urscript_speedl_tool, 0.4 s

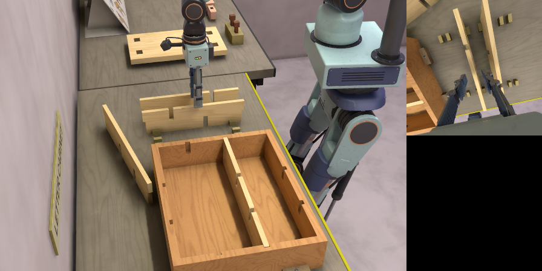R -30 805 1268, 1 100 0, -19 0 98, 44. Base. Camera 920, -1 60 80, 100 1 0

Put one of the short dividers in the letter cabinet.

speedl(in_tool([0.002, 0.001, 0.078, 0.00, 0.00, 0.00]), a=5)
rq_move(195)
set_base([0.000, 0.000, 0.000])
